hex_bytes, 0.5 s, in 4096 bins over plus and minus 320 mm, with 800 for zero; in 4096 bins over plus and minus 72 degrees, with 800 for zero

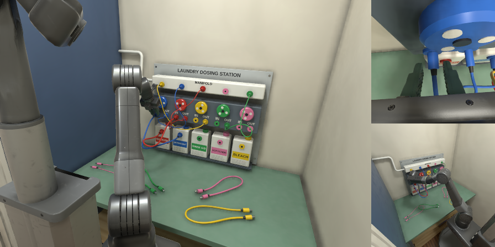R -170 385 1205, 20 83 53, 94 0 -35, 30. Base. Camera 663, 1 35 94, 100 -4 0

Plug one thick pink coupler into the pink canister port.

725805607800800800BA0800800800
